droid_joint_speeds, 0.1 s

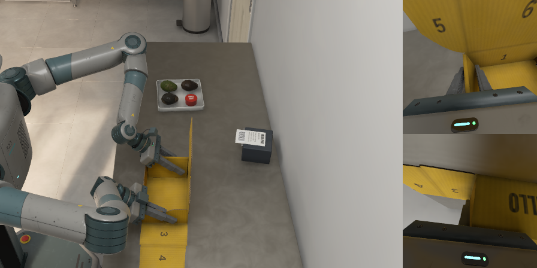R joints 101 24 -128 132 -157 87 -53, 624 -114 30, 83 -1 -56, 1 100 0, 2. L joints 99 29 -118 127 30 -79 112, 648 111 39, 76 -2 -64, -2 -100 1, 33. Torso joints 638. Base. Camera 658 -1040 1316, 4 72 -69, 100 -1 4

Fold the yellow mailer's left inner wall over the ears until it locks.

[0.00, 0.01, 0.00, -0.01, 0.00, -0.02, 0.00, 1.00, -0.01, -0.03, -0.01, -0.03, 0.03, -0.04, -0.01, 1.00, 0.000, 0.000, 0.000, 0.00]
